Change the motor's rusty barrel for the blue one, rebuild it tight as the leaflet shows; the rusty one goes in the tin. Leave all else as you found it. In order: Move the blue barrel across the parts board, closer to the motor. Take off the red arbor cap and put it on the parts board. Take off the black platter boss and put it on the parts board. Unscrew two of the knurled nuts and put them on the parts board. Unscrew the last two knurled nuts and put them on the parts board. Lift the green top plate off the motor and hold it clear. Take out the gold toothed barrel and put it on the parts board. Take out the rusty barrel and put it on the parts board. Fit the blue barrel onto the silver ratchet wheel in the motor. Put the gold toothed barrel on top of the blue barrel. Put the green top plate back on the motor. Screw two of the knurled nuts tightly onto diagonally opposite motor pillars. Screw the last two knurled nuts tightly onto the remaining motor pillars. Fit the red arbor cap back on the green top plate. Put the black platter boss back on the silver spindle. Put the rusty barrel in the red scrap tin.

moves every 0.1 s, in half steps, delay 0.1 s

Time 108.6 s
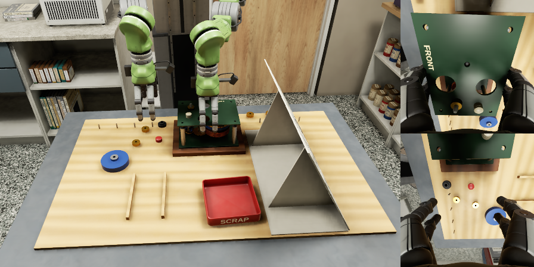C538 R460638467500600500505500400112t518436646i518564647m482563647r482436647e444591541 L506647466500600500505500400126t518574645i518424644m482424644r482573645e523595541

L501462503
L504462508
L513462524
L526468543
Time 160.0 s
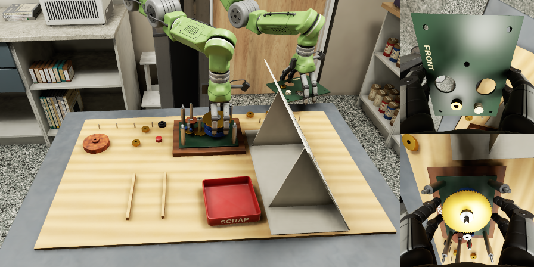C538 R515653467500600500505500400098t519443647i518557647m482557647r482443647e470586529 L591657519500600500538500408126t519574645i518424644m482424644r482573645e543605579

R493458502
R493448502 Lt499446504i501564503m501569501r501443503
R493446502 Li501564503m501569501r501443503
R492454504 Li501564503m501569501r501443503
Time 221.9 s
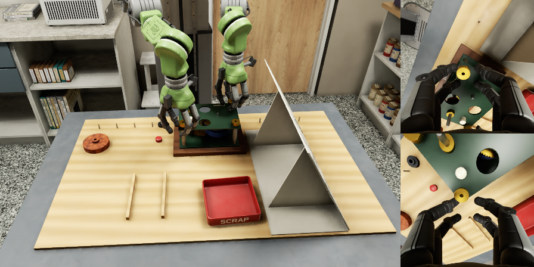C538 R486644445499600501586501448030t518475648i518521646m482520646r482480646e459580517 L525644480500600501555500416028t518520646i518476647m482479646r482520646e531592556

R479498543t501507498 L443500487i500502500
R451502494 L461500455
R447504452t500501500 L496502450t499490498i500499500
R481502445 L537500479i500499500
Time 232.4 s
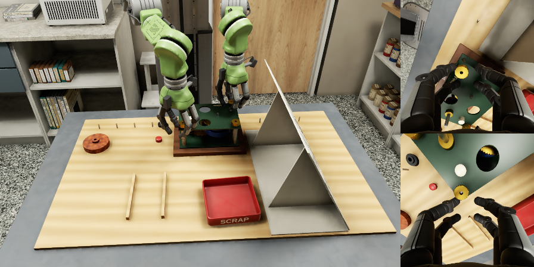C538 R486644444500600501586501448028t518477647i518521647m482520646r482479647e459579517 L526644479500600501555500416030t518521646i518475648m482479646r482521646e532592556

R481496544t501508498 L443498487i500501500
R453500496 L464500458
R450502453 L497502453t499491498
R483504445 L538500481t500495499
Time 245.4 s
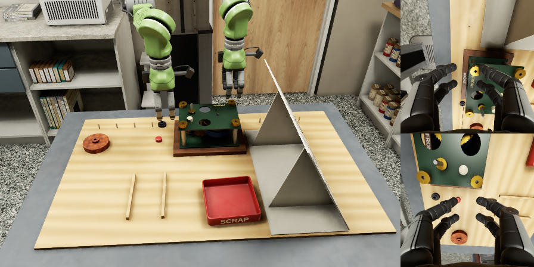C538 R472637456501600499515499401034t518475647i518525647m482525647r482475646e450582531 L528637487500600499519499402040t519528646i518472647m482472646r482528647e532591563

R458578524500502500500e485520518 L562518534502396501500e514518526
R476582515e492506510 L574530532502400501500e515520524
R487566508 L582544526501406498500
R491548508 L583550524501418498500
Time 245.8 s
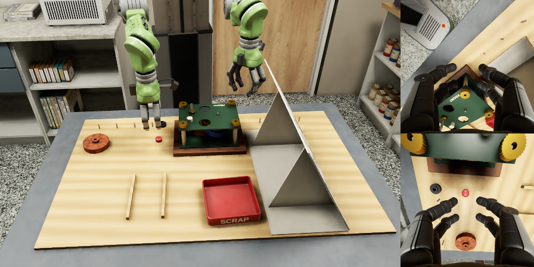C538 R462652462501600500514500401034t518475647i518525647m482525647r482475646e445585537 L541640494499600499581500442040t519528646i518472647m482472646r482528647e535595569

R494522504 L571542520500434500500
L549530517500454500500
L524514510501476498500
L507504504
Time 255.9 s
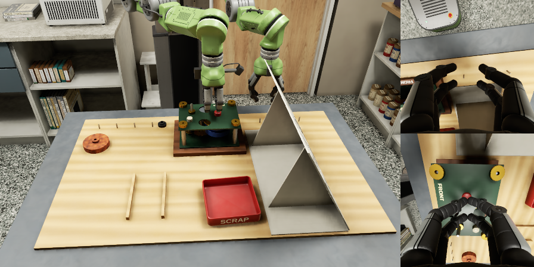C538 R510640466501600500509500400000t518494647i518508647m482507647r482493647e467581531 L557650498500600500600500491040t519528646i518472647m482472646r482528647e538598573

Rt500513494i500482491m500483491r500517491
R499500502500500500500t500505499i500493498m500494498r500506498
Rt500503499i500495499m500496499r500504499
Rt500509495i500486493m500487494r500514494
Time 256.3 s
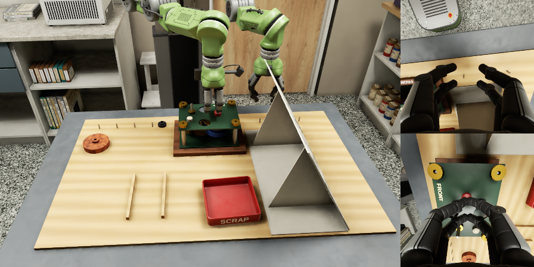C538 R510641466500600500509500400000t518495647i518507647m482506646r482494646e467581531 L557650498500600500600500491040t519528646i518472647m482472646r482528647e538598573

R497500503t500524485i500466477m500467478r500534477
Rt500535473i500452458m500453459r500547458
Rt500536472i500452455m500452456r500547455
R497500501t500535472m500453456
R497506501
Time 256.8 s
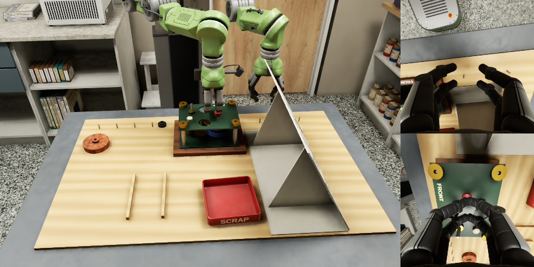C538 R510641466500600500509500400000t518497646i518506646m482505646r482496646e467581531 L557650498500600500600500491040t519528646i518472647m482472646r482528647e538598573

R497512501r500547456
R497516503i500452456
R497518503
hold
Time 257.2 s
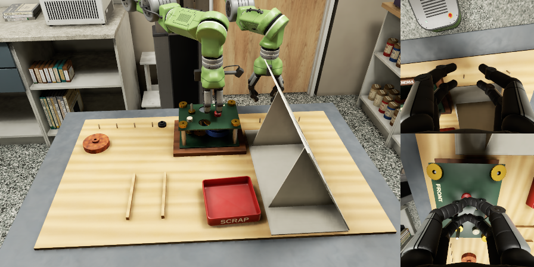C538 R510642466501600499509499400000t518497645i518506646m482505646r482496646e467581530 L556650498500600500600500491040t519528646i518472647m482472646r482528647e538598573

R497518503
hold
hold
R499494502
R499488504
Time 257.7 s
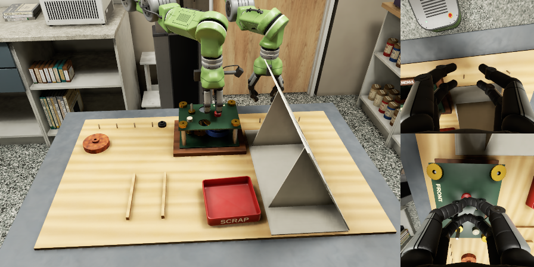C538 R510642466501600499509499400000t518497645i518506646m482505646r482496646e467582530 L556650498500600500600500491040t519528646i518472647m482472646r482528647e538598572

R499482502
R496480505
R498482506
hold
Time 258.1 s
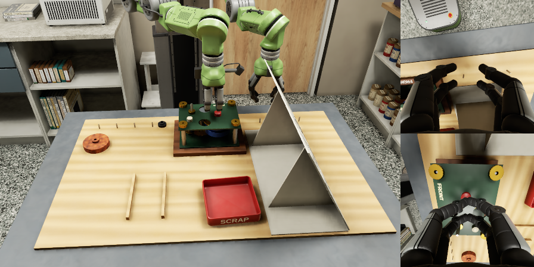C538 R510639466500600500509500400000t518497645i518506646m482505646r482496646e467580531 L557650498500600500600500491040t519528646i518472647m482472646r482528647e538598573

R497496501
R498498499
Rt500530478i500457464m500459465r500542464
Rt500524483i500464473m500465473r500535473
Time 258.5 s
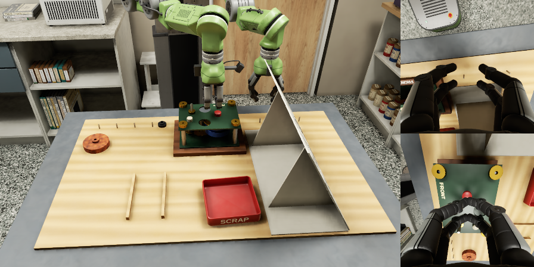C538 R510638466500600500509500400000t518497645i518506646m482505646r482496646e467579530 L556650498500600500600500491040t519528646i518472647m482472646r482528647e538598573

Rt500518488i500472481m500473481r500527481
Rt501511493i500481489m500482489r500518489
Rt500504497i500491495m500492495r500509495
Rt500499499i500499499m500500499r500501499
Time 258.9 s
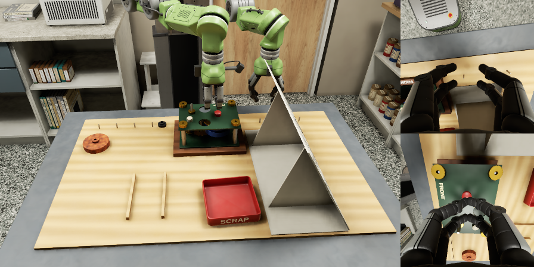C538 R510638466500600500509500400000t518496645i518506646m482505645r482496646e467579531 L557650498500600500600500491040t519528646i518472647m482472646r482528647e538598573

Rt500496501i500503501m500503501r500497501
Rt500480506i500519506m500519505r500480506
Rt500456507i500537507m500537507r500454507
Rt500441502i500557503m500557503r500446504
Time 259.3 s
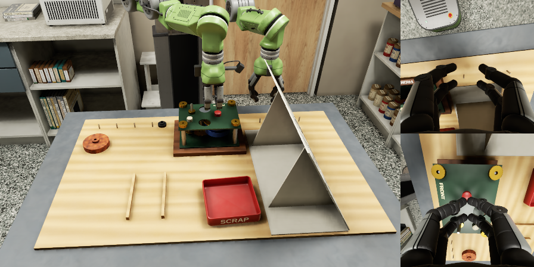C538 R510638466500600500509500400006t518489647i518511647m482511647r482490647e467579530 L557650498500600500600500491040t519528646i518472647m482472646r482528647e538598573

Ri500551497m500547498r500448495
Rt500471493i500536493m500536493r500467492
Rm500517494r500483494
Ri500506497
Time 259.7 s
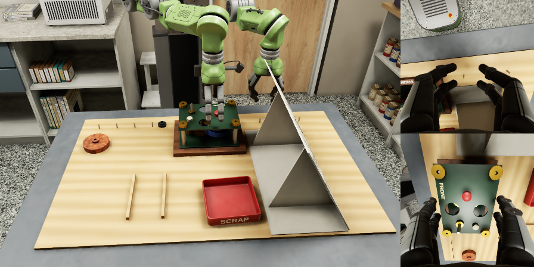C538 R510638466500600500509500400123t518430649i518569650m482567650r482431649e467579530 L557650498500600500600500491040t519528646i518472647m482472646r482528647e538598573

Rr500499499
R489488507500504500500t500511500i500494500m500495500r500506500
R475466512500512500500t500514500i500489500m500488500r500512500
R447464524500524500500i500489499m500488500r500511500
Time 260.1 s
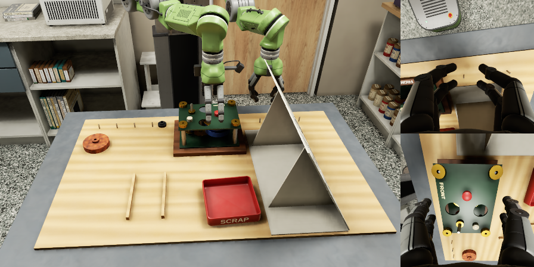C538 R509638466500600500508500400126t518427647i518574647m482574646r482427647e466579531 L557650498500600500600500491040t519528646i518472647m482472646r482528647e538598573

R417482539500540500500t500508500i500491499m500490500r500510500
R396498551502550501500t500506500i500490499m500489500r500511500e438528557 Le501498498
R389502553502552501500t500505500i500489500m500488500r500511500
R390504551502552501500t500505500i500488500m500489500r500511500
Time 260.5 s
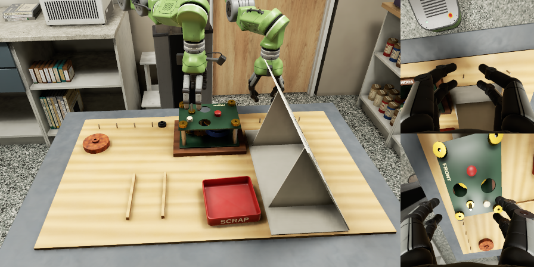C538 R494633473501600499482499402103t518441647i518560647m482559647r482441647e456581541 L557650498500600500600500491040t519528646i518472647m482472646r482528647e538597573

R392504550502554501500t500506500i500488500m500489500r500511500
R402522545503550503500t500507500i500488496m500488495r500511496
R417552539503542503500t500508500i500488491m500488491r500511492
R439578530503530503500t500508499i500487485m500488485r500512486
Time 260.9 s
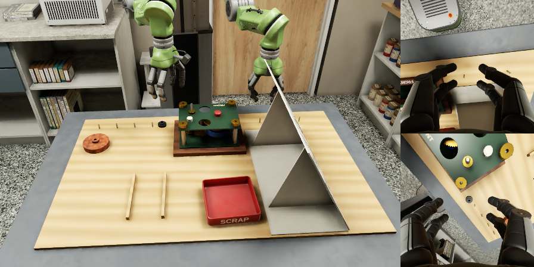C538 R475634482501600499450500413084t518447647i518547647m482547647r482453647e445588554 L556650498500600500600500491040t519528646i518472647m482472646r482528647e538597572

R464592519502518501500t500508496i500490488m500491488r500510487
R482588511500510500500t500509492i500497493m500497493r500504493
R489572507499506502500t500509489i500498497m500498497r500503496
R494546506t500511490i500501500m500500499r500500499
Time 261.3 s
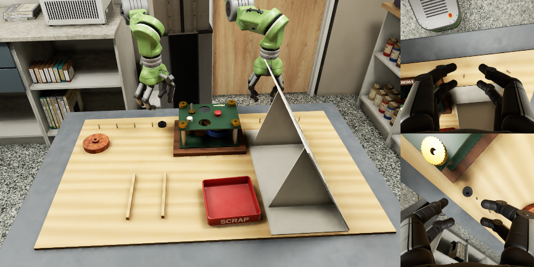C538 R463653487501600501434501425056t518459643i518531632m482532631r482468632e441596561 L556650498500600500600500491040t519528646i518472647m482472646r482528647e538597572

R497520503t500512497i500489496m500489496r500511495
R499504504498500499500t500497503i500499500m500499500r500501500
R499498502t500497499
Rt500502496i500498499m500498500r500502500
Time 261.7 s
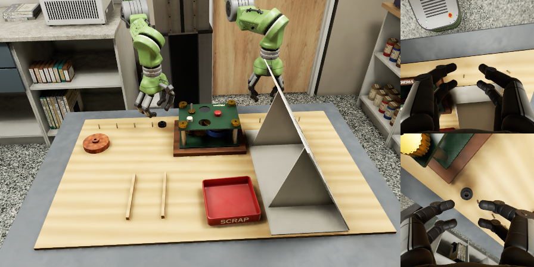C538 R463659488500600501433500426039t518471636i518526629m482526629r482474629e440598562 L556650498500600500600500491040t519528646i518472647m482472646r482528647e538597572

Rt500503495i500503501m500502501r500497501
Rt500502496i500502500r500498500
Rt500499498
Rm500502500
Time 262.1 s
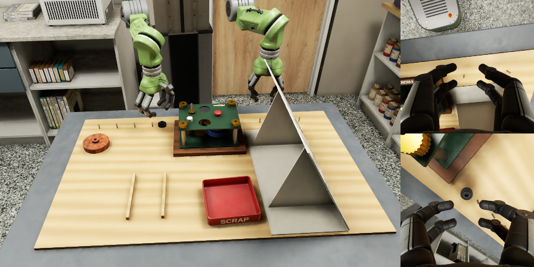C538 R463659488500600500433500426043t518470632i518529630m482528630r482471630e440598562 L556650498500600500600500491040t519528646i518472647m482472646r482528647e538597572

R499510502t500501500i500499500m500499500r500501500
R501530503m500499500
R501546503
R502550501
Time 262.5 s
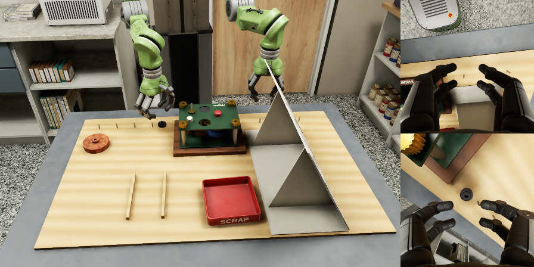C538 R463661488500600500433500426044t518470631i518530630m482530631r482470630e440600562 L556650498500600500600500491040t519528646i518472647m482472646r482528647e538597572

R500544500
R499530502
R499518504
hold
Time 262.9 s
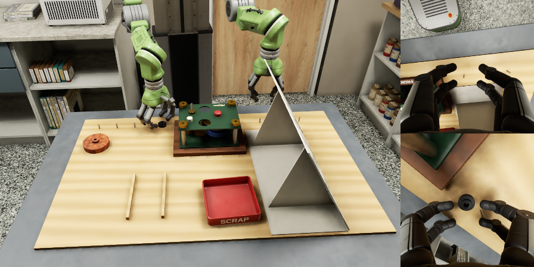C538 R463671488500600501433500426042t518471631i518529630m482529631r482471630e441603561 L556650498500600500600500491040t519528646i518472647m482472646r482528647e538597572

hold
hold
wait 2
Rt500505500i500495500m500495500r500505500
hold
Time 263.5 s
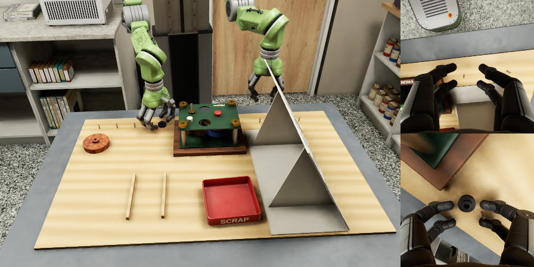C538 R463672488500600500433500426042t518471631i518529630m482529631r482471630e441603561 L556650498500600500600500491040t519528646i518472647m482472646r482528647e538597572

Ri500495500m500495500r500505500
Rt500503500i500495500m500495500r500505500
Ri500495500m500495500r500505500
Rt500502500i500495500m500495500r500505500
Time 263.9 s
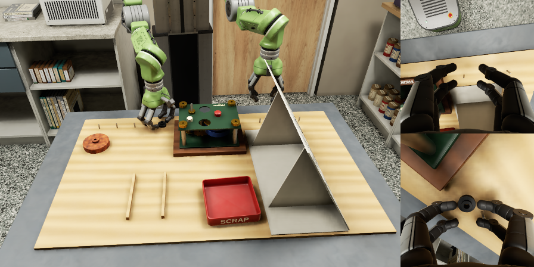C538 R463672488500600500433500426032t518476631i518523630m482523631r482477630e441603561 L556650498500600500600500491040t519528646i518472647m482472646r482528647e538597572

Rt500503500i500495500m500495500r500505500
Rt500501500i500500501m500495500r500505500
Rt500499500i500501500m500495500r500505500
Rm500495500r500505500
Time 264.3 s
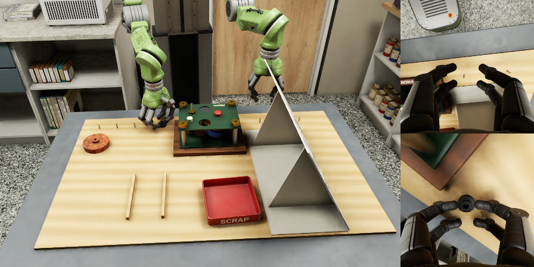C538 R463672488500600500433500426026t518478631i518520631m482517631r482482630e441603561 L556650498500600500600500491040t519528646i518472647m482472646r482528647e538597572

Rm500495500r500505500
Rm500495500r500505500
Rm500495500r500505500
Rm500495500r500505500
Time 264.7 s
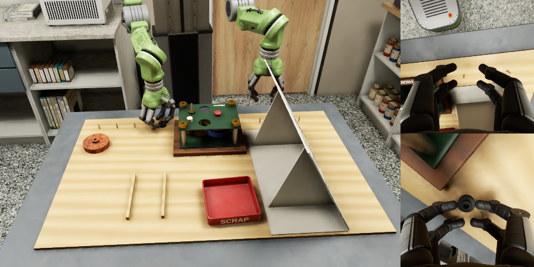C538 R463672488500600500433500426029t518476631i518521631m482512631r482488630e441603561 L556650498500600500600500491040t519528646i518472647m482472646r482528647e538597572

Rm500495500r500505500
Rm500495500r500505500
Rt500507498i500495498m500496498r500503498
Rt500511496i500489495m500492494r500508494
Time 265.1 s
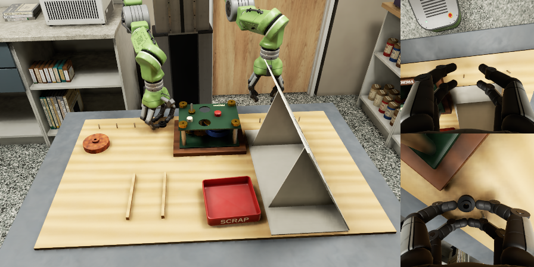C538 R463672488500600500433500426029t518477631i518521631m482507631r482493631e441603561 L556650498500600500600500491040t519528646i518472647m482472646r482528647e538597572

Rt500513495i500485493m500488491r500512491
Rt500510496r500511493
R499494502t500510496
R499488502r500511494
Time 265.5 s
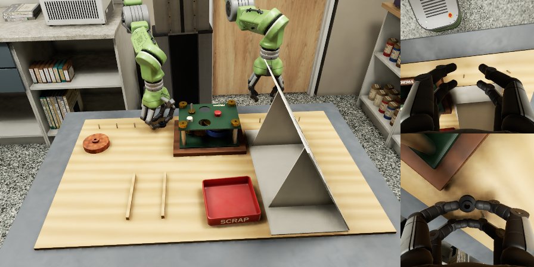C538 R463672488500600500433500426024t518481631i518520630m482505629r482494629e441603561 L556650498500600500600500491040t519528646i518472647m482472646r482528647e538597572

R499482502
R499480502
R502470501
R502454501500498500500
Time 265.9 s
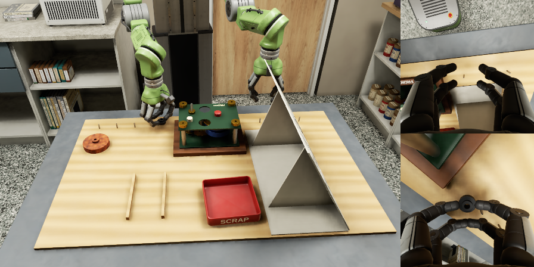C538 R463668488500600500433500426023t518481631i518520630m482505629r482495629e440602562 L556650498500600500600500491040t519528646i518472647m482472646r482528647e538597572

R503432499500496500500
R505412498500494500500e504480489
R508400494502490501500e506480481
R511396493502490501500e508470475
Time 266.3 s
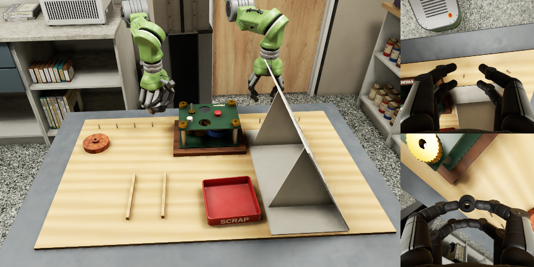C538 R464653487500600500436500423023t518481631i518520630m482505629r482495629e441598561 L556650498500600500600500491040t519528646i518472647m482472646r482528647e538598572

R520406484500478500500
R537430472502454501500
R559458459502430501500
R576480446501416498500
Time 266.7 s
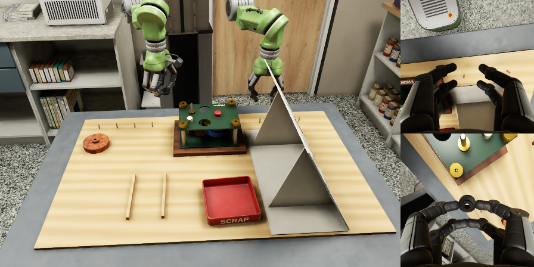C538 R470636483500600500457500410023t518481631i518520630m482505629r482495629e444591555 L556650498500600500600500491040t519528646i518472647m482472646r482528647e538597572

R578496444501410498500
R570502450498412499500
R555506464498432499500e535514455 Le501498498
R534512480499466497500
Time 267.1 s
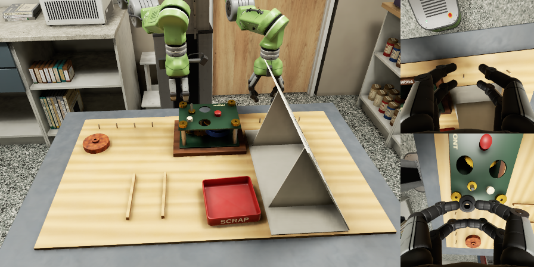C538 R486635471499600501519501402023t518481631i518520630m482505629r482495629e453590540 L557650498500600500600500491040t519528646i518472647m482472646r482528647e538597573

R517514493499490497500
hold
R499502502
R498500499498500499500
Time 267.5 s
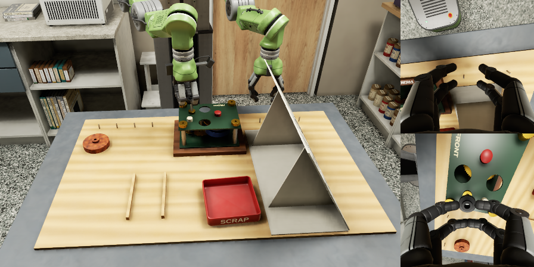C538 R489637469500600501527501404023t518481631i518520630m482505629r482495629e456592536 L556650498500600500600500491040t519528646i518472647m482472646r482528647e538597573

hold
R499498502
hold
hold
hold
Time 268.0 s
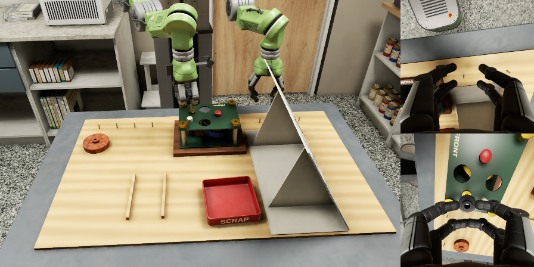C538 R489637469500600500528500404023t518481631i518520630m482505629r482495629e456592537 L557650498500600500600500491040t519528646i518472647m482472646r482528647e538597573

R499508504 Le500490500
R499516504
R499516504t500510495i500486495
R499512502
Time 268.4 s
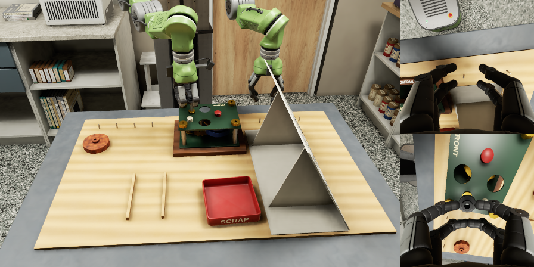C538 R489639469500600500528500404023t518481631i518520630m482505629r482495629e456593537 L556650498500600500600500491040t519528646i518472647m482472646r482528647e538595573

R499510502
R499508502
Ri500485493
hold
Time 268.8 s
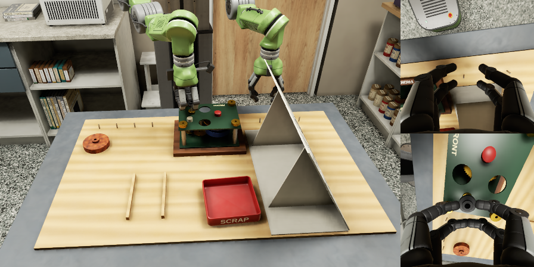C538 R489642469500600500528500404023t518481631i518521631m482505629r482495629e456594537 L556650498500600500600500491040t519528646i518472647m482472646r482528647e538595573

R497500503
hold
hold
R499498502
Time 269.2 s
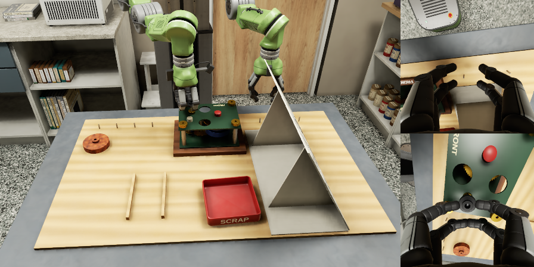C538 R489642469500600500528500404023t518481631i518520631m482505629r482495629e455594537 L556650498500600500600500491040t519528646i518472647m482472646r482528647e538596573

hold
hold
R499510502
R499522502
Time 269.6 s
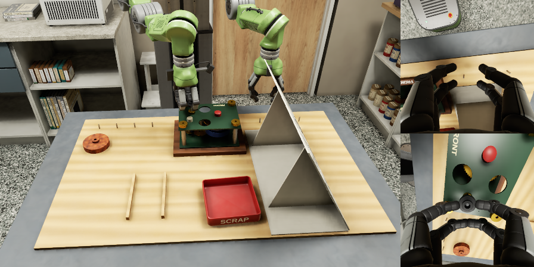C538 R489642469500600500528500404023t518481631i518520631m482505629r482495629e455594537 L556650498500600500600500491040t519528646i518472647m482472646r482528647e538596573

R499522502
R499514502
hold
hold
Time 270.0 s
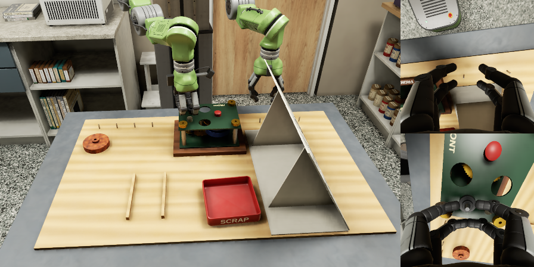C538 R489646469500600500528500404023t518481631i518520631m482505629r482495629e455596538 L556650498500600500600500491040t519528646i518472647m482472646r482528647e538596573

R499500502
hold
R497498501
hold
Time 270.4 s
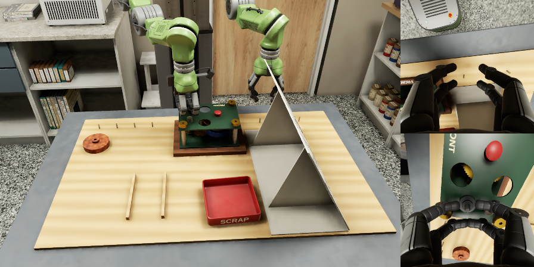C538 R489647469500600500528500404023t518481631i518520631m482505629r482495629e455596538 L556650498500600500600500491040t519528646i518472647m482472646r482528647e538596573

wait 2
Rt500505498i499492497m500494497r500506497
Rt500500499i500499500m500499500r500501500
Rt500499500i500501500m500501500r500499500
Rt500499500i500501500m500501500r500498500
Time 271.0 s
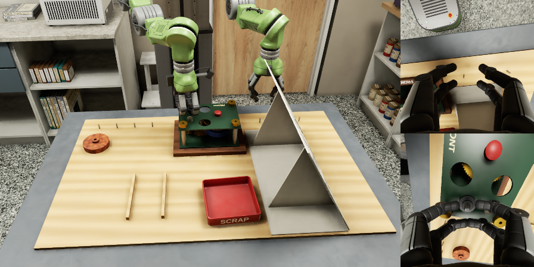C538 R489646469500600500528500404024t518481631i518521631m482506630r482495629e455596538 L556650498500600500600500491040t519528646i518472647m482472646r482528647e538596573

Rt500498499i500502499m500502499r500498499
Rt500497499i500502499m500503499r500498499
Rt500492500i500508499m500513500r500488500
Rt500492501i500509500m500518501r500482501
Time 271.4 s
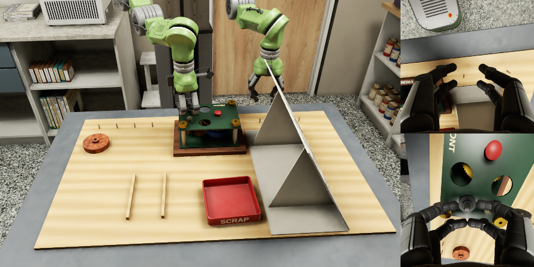C538 R489646469500600500528500404029t518478631i518523631m482508630r482492629e455596538 L556650498500600500600500491040t519528646i518472647m482472646r482528647e538596573

Rt501497500i500506500
Ri500501500
R499494502t500502499i500497499
R499484502i500496500
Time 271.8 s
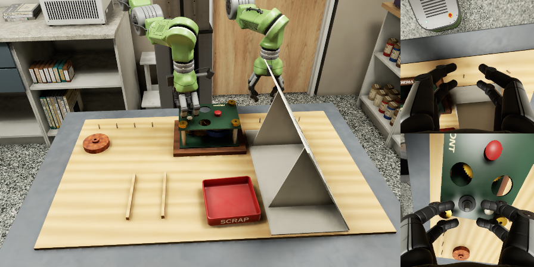C538 R489646469500600500528500404043t518472631i518531631m482524631r482476630e455596538 L556650498500600500600500491040t519528646i518472647m482472646r482528647e538596573

R499468502t500501500
R497454503
R481448500
R453452496
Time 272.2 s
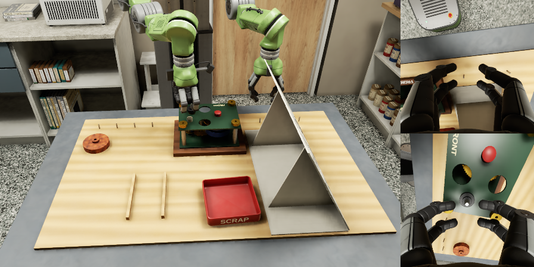C538 R489640469500600500528500404038t518473630i518527631m482526631r482474630e455593537 L556650498500600500600500491040t519528646i518472647m482472646r482528647e538596573

R429462492
R417476490
R421488490
R435492492
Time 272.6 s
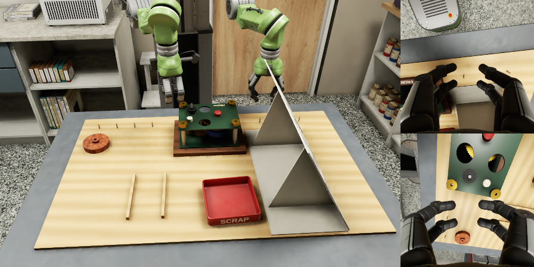C538 R477633468501600500528500404037t519474631i518527631m482526631r482474630e450590538 L557650498500600500600500491040t519528646i518472647m482472646r482528647e538595573

R457494496
hold
hold
hold
